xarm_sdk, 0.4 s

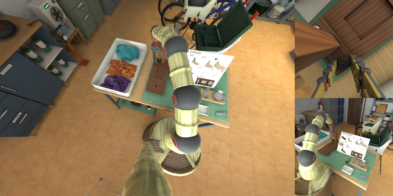R 774 167 883, -3 -13 -99, -70 71 -8, 38. Base. Camera 37 200 1678, 35 3 -93, 9 -100 0
arm.set_servo_cartesian([774.5, 166.6, 882.6, -175.4, -6.4, -136.3])
arm.set_gripper_position(247)
base.move(0.0, 0.0, 0.0)

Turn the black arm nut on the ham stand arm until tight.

arm.set_servo_cartesian([774.2, 166.2, 882.9, -182.3, -7.5, -82.7])
base.move(-0.1, 0.0, 0.0)
